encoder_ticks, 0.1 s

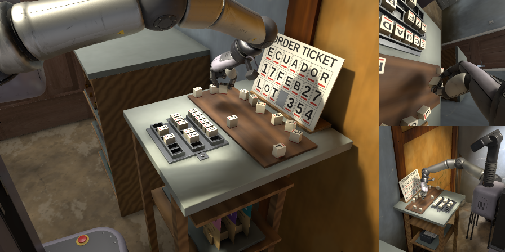R joints 106 11 37 53 1 -70 -139, 566 -8 878, 24 25 -94, -74 68 -1, 10, tips 12 24 105, 13 56 105, 5 37 56, -8 35 50. Torso joints 730. Base. Camera 210 -701 1261, 28 78 -55, 93 -36 -2
3252,2179,2468,2656,2056,1248,465,10,12,24,105,13,56,105,5,37,56,-8,35,50,730,0,0,2048

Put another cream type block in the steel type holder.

3273,2237,2436,2698,1975,1089,253,0,13,31,103,13,50,104,5,37,56,-8,35,50,731,0,0,2048
